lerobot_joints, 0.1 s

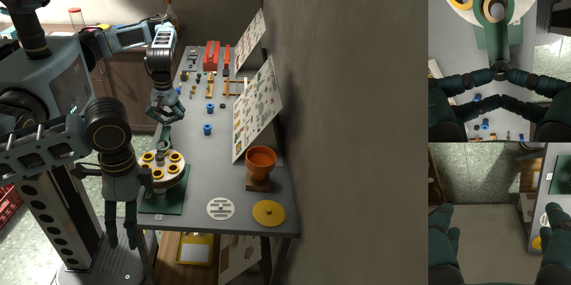R joints -15 106 30 106 -71 99 114, 404 -401 1147, 0 0 -100, 0 100 0, 112, tips 19 -66 131, 19 66 131, -19 66 131, -19 -66 131. L joints 99 27 -89 111 -81 92 -103, 385 32 1062, 0 0 -100, -99 13 0, 12, tips 19 15 108, 19 -14 108, -19 -4 108, -19 6 108. Torso joints 740. Base. Camera 588 -749 1631, -5 77 -64, 100 6 0
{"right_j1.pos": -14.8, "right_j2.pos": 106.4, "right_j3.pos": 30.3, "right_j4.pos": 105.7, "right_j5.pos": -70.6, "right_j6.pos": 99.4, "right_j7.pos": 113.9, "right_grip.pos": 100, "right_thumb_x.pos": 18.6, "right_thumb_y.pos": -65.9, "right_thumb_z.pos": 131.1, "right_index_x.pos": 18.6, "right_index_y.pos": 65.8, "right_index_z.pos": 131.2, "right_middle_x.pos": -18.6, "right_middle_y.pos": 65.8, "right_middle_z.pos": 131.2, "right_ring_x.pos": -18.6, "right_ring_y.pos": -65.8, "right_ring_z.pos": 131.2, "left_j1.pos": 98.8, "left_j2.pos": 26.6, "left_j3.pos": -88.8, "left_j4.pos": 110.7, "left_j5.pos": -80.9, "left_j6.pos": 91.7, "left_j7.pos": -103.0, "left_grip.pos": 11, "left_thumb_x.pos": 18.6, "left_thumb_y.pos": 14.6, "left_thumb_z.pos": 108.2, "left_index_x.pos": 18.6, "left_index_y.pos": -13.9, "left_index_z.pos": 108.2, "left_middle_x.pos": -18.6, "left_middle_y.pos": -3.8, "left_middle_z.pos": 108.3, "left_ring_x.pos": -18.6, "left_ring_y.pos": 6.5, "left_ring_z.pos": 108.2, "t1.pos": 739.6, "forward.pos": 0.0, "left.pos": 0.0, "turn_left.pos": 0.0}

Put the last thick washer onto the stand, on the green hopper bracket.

{"right_j1.pos": -14.8, "right_j2.pos": 106.4, "right_j3.pos": 30.3, "right_j4.pos": 105.7, "right_j5.pos": -70.6, "right_j6.pos": 99.4, "right_j7.pos": 113.9, "right_grip.pos": 100, "right_thumb_x.pos": 18.6, "right_thumb_y.pos": -65.8, "right_thumb_z.pos": 131.2, "right_index_x.pos": 18.6, "right_index_y.pos": 65.7, "right_index_z.pos": 131.2, "right_middle_x.pos": -18.6, "right_middle_y.pos": 65.7, "right_middle_z.pos": 131.2, "right_ring_x.pos": -18.6, "right_ring_y.pos": -65.7, "right_ring_z.pos": 131.2, "left_j1.pos": 97.9, "left_j2.pos": 27.0, "left_j3.pos": -89.3, "left_j4.pos": 111.1, "left_j5.pos": -81.7, "left_j6.pos": 90.8, "left_j7.pos": -103.6, "left_grip.pos": 0, "left_thumb_x.pos": 18.6, "left_thumb_y.pos": 6.6, "left_thumb_z.pos": 103.1, "left_index_x.pos": 18.6, "left_index_y.pos": -1.9, "left_index_z.pos": 99.2, "left_middle_x.pos": -18.6, "left_middle_y.pos": 6.6, "left_middle_z.pos": 99.9, "left_ring_x.pos": -18.6, "left_ring_y.pos": -4.4, "left_ring_z.pos": 99.3, "t1.pos": 739.6, "forward.pos": 0.0, "left.pos": 0.0, "turn_left.pos": 0.0}
